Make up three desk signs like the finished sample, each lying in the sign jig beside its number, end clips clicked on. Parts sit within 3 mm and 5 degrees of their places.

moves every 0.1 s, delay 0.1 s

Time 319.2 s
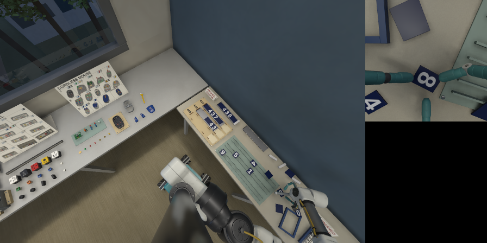C569 R672789226500600500456500590046t500471668i525514668m475515668e627662166

hold
R498498500
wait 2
R498505500
R498511500499500499500
R498514499
R498512500
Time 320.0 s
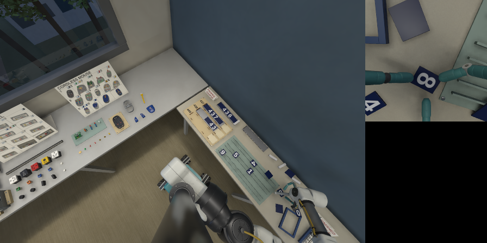C569 R672790226500600500456500590046t500471668i525514668m475515668e627662167

R499508500
hold
hold
R498500500
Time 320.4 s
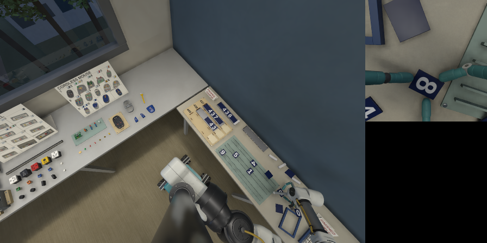C569 R672794226501600499456501590046t500471667i525514668m475515668e628664168

Rt500505500i495498500m504497500
hold
Rt500505500i496497500m504497500
Rt500501500i498499499m502499499
Rt500502499i495498498m505498498
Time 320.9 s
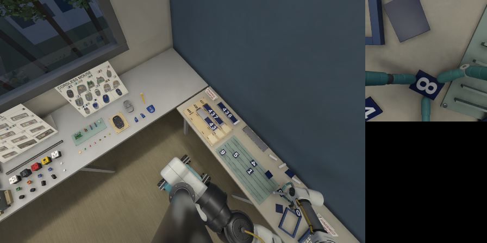C569 R672794226501600499456501590038t500476667i523513668m477513668e628664168

Rt500503498i494497497m506497497
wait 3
R499498500
R498496500
R498492500
R498487500
R498481500
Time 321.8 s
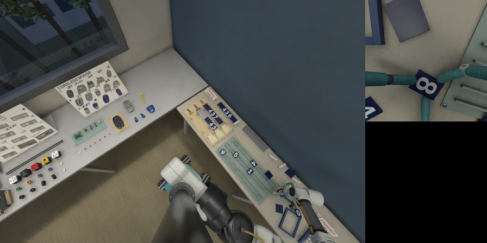C569 R672794226501600499456501590037t500477666i523512667m477512668e628663168

R499481500
R499486500
hold
hold
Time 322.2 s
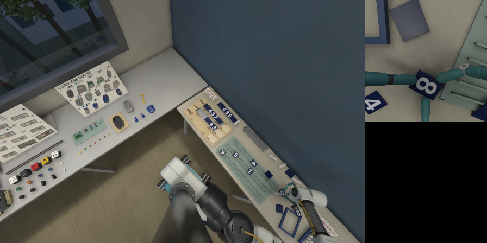C569 R672789226501600500456501590037t500477666i523512667m477512668e627662166

hold
R488494512500502500500
R476490525500505500500
R461487541500510500500
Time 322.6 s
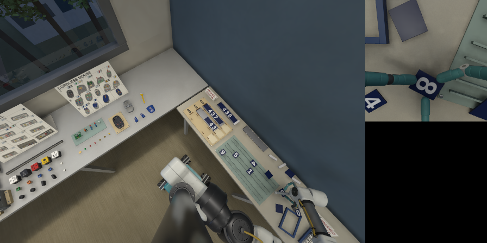C569 R670788228501600500457501590037t500477666i523512667m477512668e626662166

R451487551500514500500e508500516
R445489558500517500500
R443490561500519500500
R442492561500521501500
